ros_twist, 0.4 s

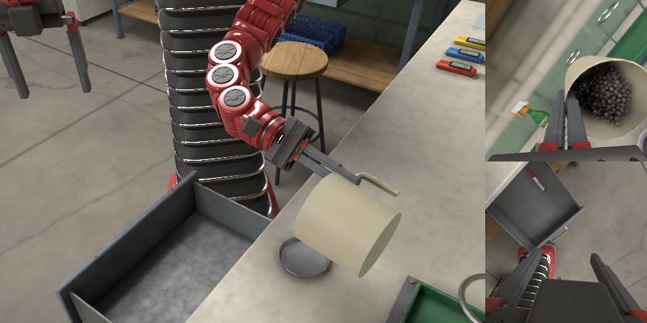R 645 -321 498, 0 0 -100, 0 -100 0, 80. L 821 100 388, 80 59 -9, 36 -61 -71, 3. Camera 1273 -143 840, -75 13 -64, 18 98 0

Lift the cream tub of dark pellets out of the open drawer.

right_twist: {linear: {x: 0.000, y: 0.000, z: 0.000}, angular: {x: 0.00, y: 0.00, z: 0.00}}
right_gripper: {position: 0.080}
left_twist: {linear: {x: -0.007, y: -0.005, z: 0.003}, angular: {x: 0.04, y: -0.07, z: 0.00}}
left_gripper: {position: 0.000}
